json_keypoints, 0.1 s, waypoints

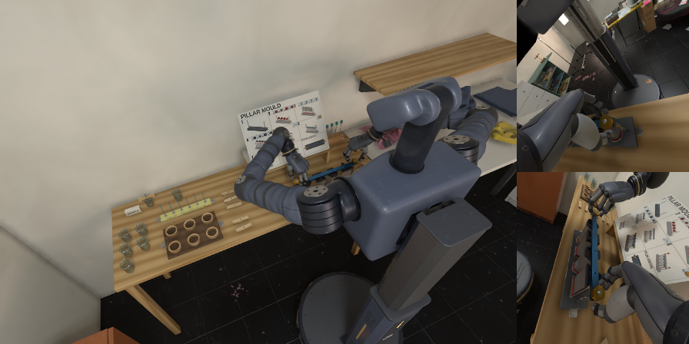R 454 -217 151, 0 -1 -100, 43 90 -1, 35, tips 15 23 124, 22 74 126, 6 71 125, -10 41 66, -22 39 60. L 451 89 153, 0 0 -100, 93 37 0, 31, tips 16 -24 124, 24 -69 125, 7 -70 125, -10 -40 66, -22 -39 59. Base. Camera -286 487 1097, 66 -20 -72, -37 -93 -8
{"right": {"points": [453.8, -216.1, 271.2, 442.6, -242.0, 151.3, 466.0, -192.3, 151.0], "thumb": [15.2, 22.6, 124.5], "index": [21.7, 74.3, 125.6], "middle": [6.4, 70.8, 125.5], "ring": [-9.8, 40.5, 65.8], "little": [-21.5, 39.1, 59.6]}, "left": {"points": [451.2, 89.3, 273.3, 474.5, 98.4, 153.2, 427.2, 79.9, 153.4], "thumb": [15.8, -23.9, 123.8], "index": [23.6, -69.4, 125.1], "middle": [6.5, -70.0, 124.8], "ring": [-10.1, -40.0, 65.7], "little": [-21.7, -39.2, 59.2]}, "base": [0.0, 0.0, 0.000]}

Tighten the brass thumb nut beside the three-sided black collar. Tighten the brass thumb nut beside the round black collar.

{"right": {"points": [448.6, -214.5, 271.2, 444.4, -240.5, 151.1, 452.5, -188.0, 151.2], "thumb": [15.8, 22.3, 124.5], "index": [24.6, 68.1, 125.3], "middle": [6.5, 70.8, 125.5], "ring": [-9.8, 40.7, 65.8], "little": [-21.1, 39.2, 59.2]}, "left": {"points": [449.4, 89.5, 273.6, 472.8, 99.1, 153.7, 426.4, 80.9, 153.5], "thumb": [15.7, -24.0, 123.8], "index": [23.6, -69.5, 125.1], "middle": [6.5, -70.1, 124.7], "ring": [-10.1, -40.2, 65.2], "little": [-21.5, -39.2, 59.3]}, "base": [-0.6, 0.0, -0.001]}
